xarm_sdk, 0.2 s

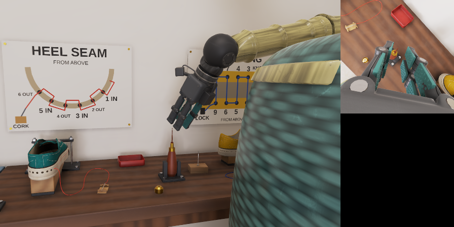R 556 79 187, 48 29 -83, 53 -85 1, 28. Camera -180 319 315, 95 -27 -14, -27 -96 2
arm.set_servo_cartesian([556.3, 78.8, 187.5, 179.6, -34.2, 32.2])
arm.set_gripper_position(210)

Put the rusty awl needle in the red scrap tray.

arm.set_servo_cartesian([555.6, 78.7, 187.6, 179.3, -34.3, 32.0])
